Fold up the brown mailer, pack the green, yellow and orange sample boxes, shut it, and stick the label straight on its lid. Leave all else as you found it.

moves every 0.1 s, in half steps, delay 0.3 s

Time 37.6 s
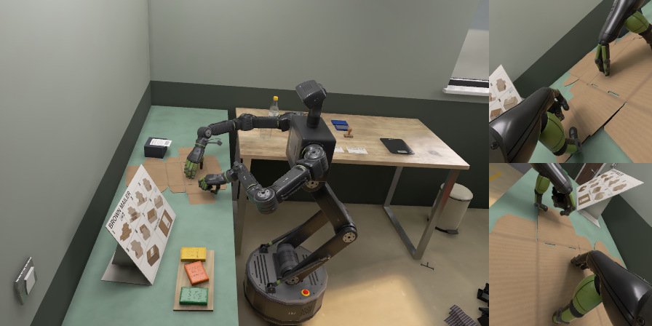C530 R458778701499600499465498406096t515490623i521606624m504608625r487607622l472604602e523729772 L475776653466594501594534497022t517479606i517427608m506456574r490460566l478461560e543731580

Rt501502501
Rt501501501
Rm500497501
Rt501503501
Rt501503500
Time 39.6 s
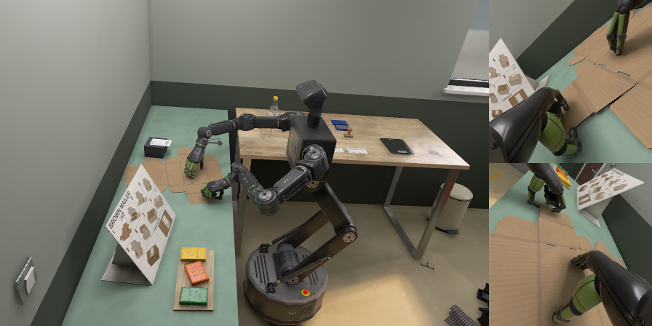C530 R459778701498600499465498406096t515490623i521606624m504608624r487607622l472604602e523729772 L481782645480598498597520515023t517480606i517427608m506456574r490460566l478461560e544732579

Rt502502500
Rt502502501m501495502 Lt499496499
Rt502503501 Lt499495499
Rm501494502 L490506495t500494499
L490504497t500493499
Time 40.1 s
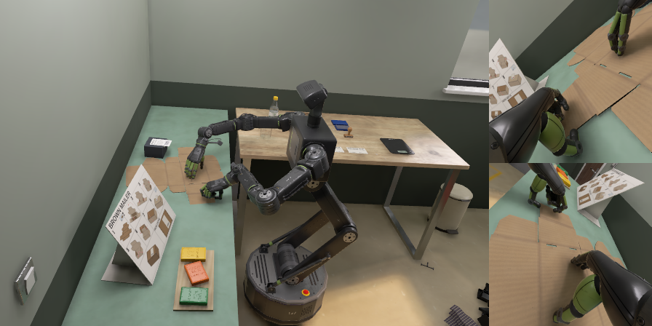C530 R459778701498600499465498406096t515490623i521606624m504609625r487607622l472604602e523729772 L481781645480598497597520514025t517482607i517427608m506456574r490460566l478461560e544732579

Rt502503501m501494502 L490502497
Rt502503501 L488502497t500492499
Rm501493501 Lt500491498
Rt502503500
Lt500490498
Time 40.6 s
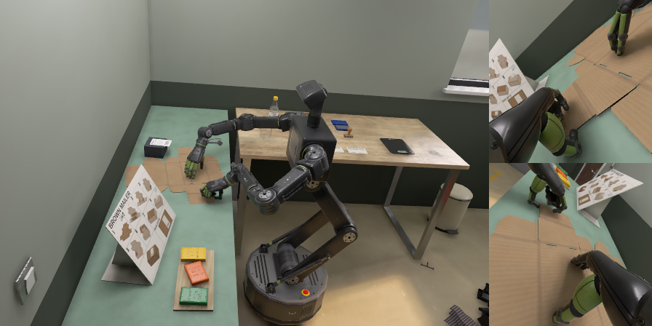C530 R459778701498600498465498406096t515489623i521606624m504608625r487607622l472604602e523729772 L481781645480598497597520515025t516482607i517427608m506456574r490460566l478461560e544732579

Lt501490497
Rm500492502 Lt501489497
L488500495
L488496497
Rt502502501m501491502 L486492497t501490498
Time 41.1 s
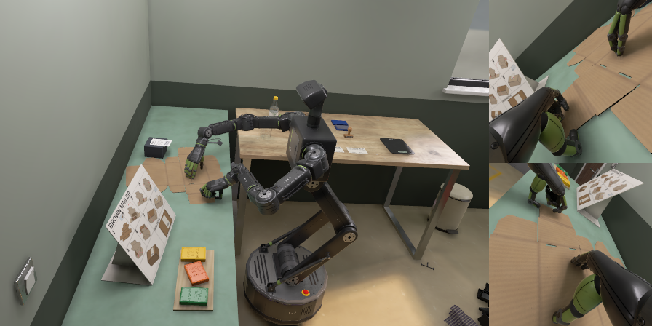C530 R459778701498600499465498406096t515489622i521606624m504608625r487607622l472604602e523729772 L481781645480598497597520515025t516482607i517427608m506456574r490460566l478461560e544732579

L486490499
Rm501491502 L488488499
L488486499
L488484499
L488484501
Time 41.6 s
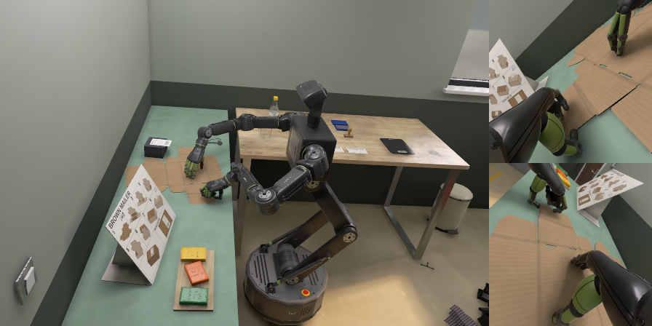C530 R458778701498600498465498406096t516488622i521606624m504607625r487607622l472604602e523729772 L481781645480598497597520515025t517482608i517427608m506456574r490460566l478461560e544732579

Rm500496502 Lt500502500
Rm499500501 Lt499506501
Rt499502500m499502501
L502498500
Rm500500501
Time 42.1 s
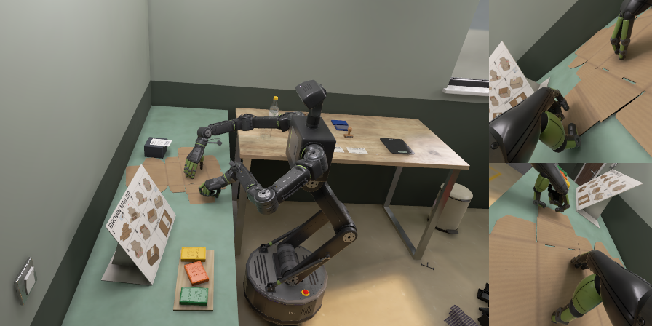C530 R458778701498600498465497406096t517490623i521606624m505603625r487607622l472604602e523729772 L479779645479598497597521515017t517474605i517427608m506456574r490460566l478461560e543731579

Rm500500501 Lt500501500
Rt500502501 L500500500
L498500500
Rm500497501
Rt500503501m500496501
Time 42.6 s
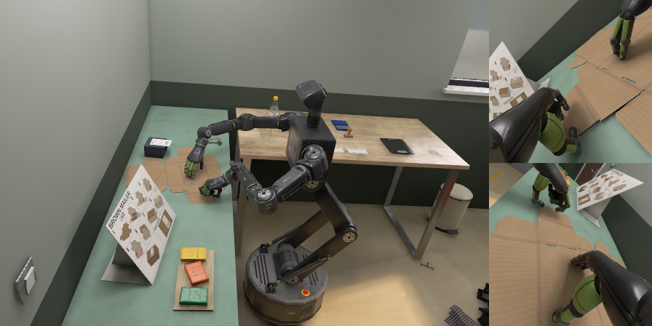C530 R458778701499600498465498406096t516490622i521606624m504609625r487607622l472604602e523729772 L479779645479598497597521515021t516478606i517427608m506456574r490460566l478461560e543731579

hold
Rm500495501
Rm500496501
hold
hold
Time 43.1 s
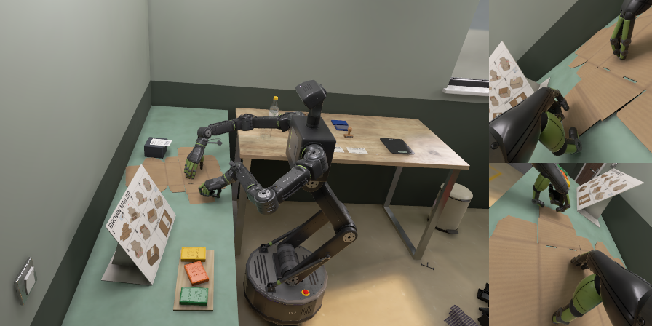C530 R458778701499600499465498406096t515489623i521606624m504609625r487607622l472604602e523729772 L479779645479598497597521515022t517479606i517427608m506456574r490460566l478461560e543731579

hold
hold
hold
hold
Rt501502500
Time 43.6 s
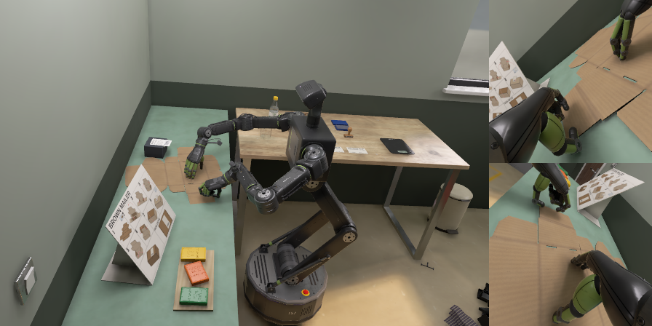C530 R458778701499600499465498406096t515490623i521606624m504608624r487607622l472604602e523729772 L479779645479598497597521515022t517479606i517427608m506456574r490460566l478461560e543731579

hold
Rm500498501
Rt501503501
Rt501501500
Rt501502501
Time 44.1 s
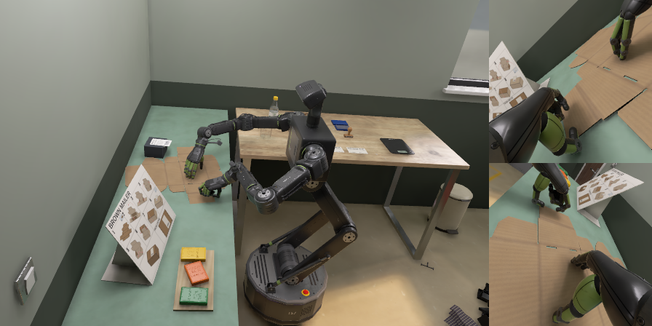C530 R458778701499600499465498406096t515490623i521606624m504608624r487607622l472604602e522729772 L479779645479598497597521515022t517479606i517427608m506456574r490460566l478461560e543731579

Rt501503501m501497502
hold
Rt500503501
Rm500496501
Rm499496501
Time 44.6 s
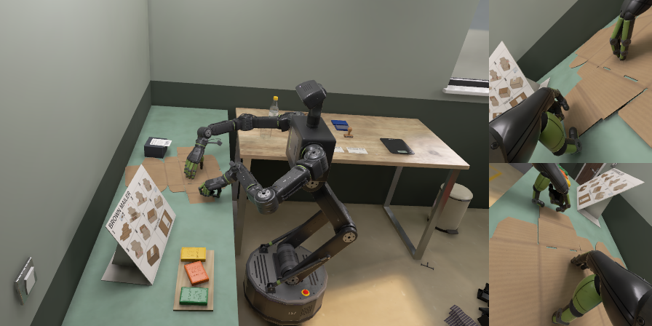C530 R458778701499600499465498406096t516489623i521606624m504609624r487607622l472604602e523729772 L479779645479598497597521515022t517479606i517427608m506456574r490460566l478461560e543731579

hold
hold
hold
Rt501503500
hold
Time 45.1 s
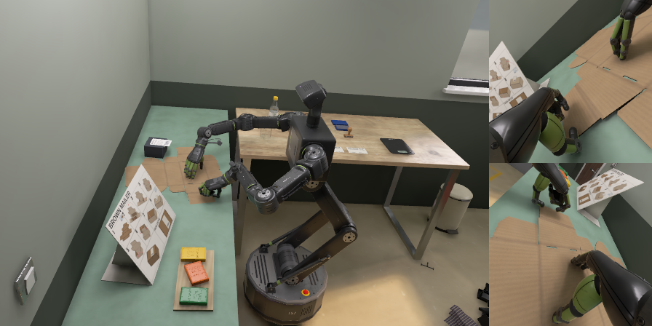C530 R458778701499600499465498406096t515489623i521606624m504608624r487607622l472604602e523729772 L479779645479598497597521515022t517479606i517427608m506456574r490460566l478461560e543731579

Rm500497501
hold
Rt500501500
hold
Rt500502501
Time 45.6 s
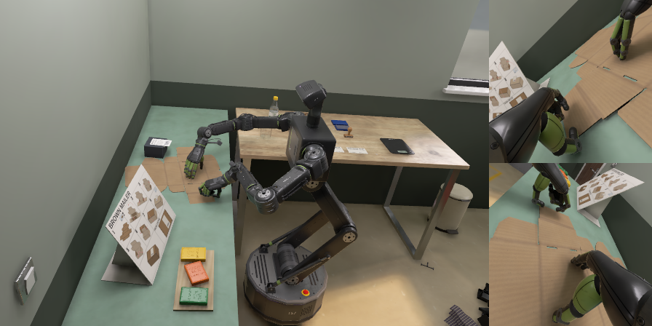C530 R458778701499600499465498406096t516490623i521606624m504608624r487607622l472604602e522729772 L479779645479598497597521515022t517479606i517427608m506456574r490460566l478461560e543731579

L505498510
Rt500501501 L512500527500498500500e484500519
Rt501503501 L515500537
L515498539500498500500
Rt501504501 L511504535500498500500
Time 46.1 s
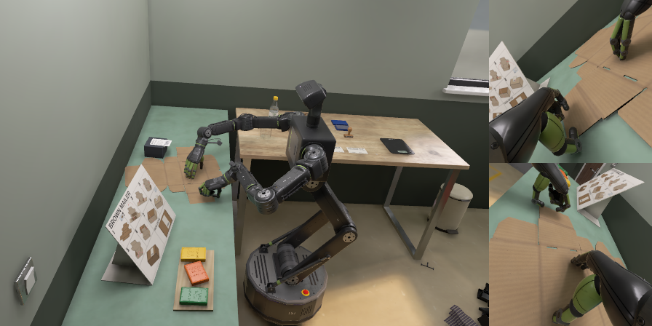C530 R458778701499600499465499406096t515489623i521606624m504608624r487607622l472604602e523729772 L479779647479598497597521515022t517479606i517427608m506456574r490460566l478461560e542731581

Rt501503501 L504514528
Rt501503501 L499514516
L495508506
Rt500502500 L492504501
Rt500503501 L488502497
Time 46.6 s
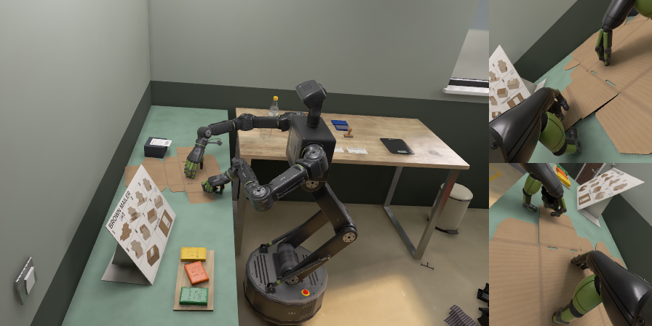C530 R458778701499600499465498406096t515489623i521606624m504608624r487607622l472604602e523729772 L482781656479598497596521516022t517479606i517427608m506456574r490460566l478461560e538734588

L484500495
Rt501503501 L484500495
L490500497
Rt501503500m500497502
Rm501496502 Lt501499500
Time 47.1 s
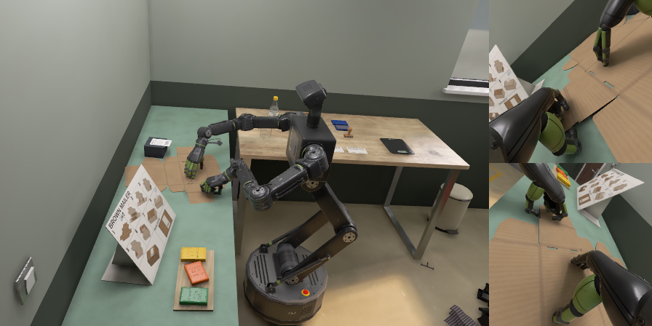C530 R458778701499600499465498406096t515489623i521606624m504608624r487607622l472604602e523729772 L479782655480598497596521516022t516479606i517427608m506456574r490460566l478461560e538734588

hold
Rt501503501m501495502
Rm500494502 Lt501498500
Rm500494502 L494502499499498506500
Rm500494502 L492500501497498510500
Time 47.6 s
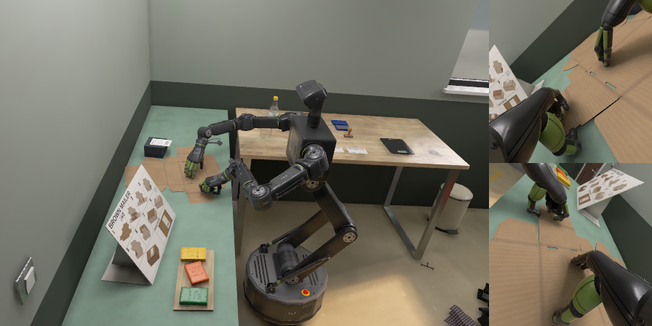C530 R458778701499600499465498406096t515490622i521606624m504609625r487607622l472604602e523729772 L478782655480598497597521516023t516480606i517427608m506456574r490460566l478461560e538734588

Rt501504501m500494502 L494500499497500514500t501497500
Rm501493502 L494498499496500520500
Rt501503501 L494496499496498524500t501496499
L496494500496498528500e502508504
Rm501493502 L496492500495500530500t502494498
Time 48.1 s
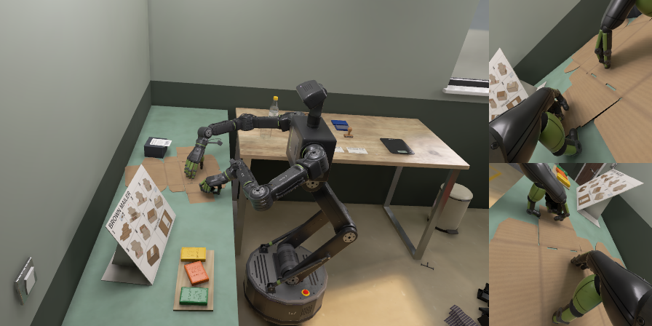C530 R458778701498600498465498406096t515489623i521606624m504608625r487607622l472604602e523729772 L478781656472596496595528516024t516481607i517427608m506456574r490460566l478461560e539735588

Rm501492502 L496492500495500532500t502493496
Rt501503500 L498492500495498532500t502491495
L498490502495498534500t502489493
L500488502495500534500t502488492
L500488502495500532500t503486490
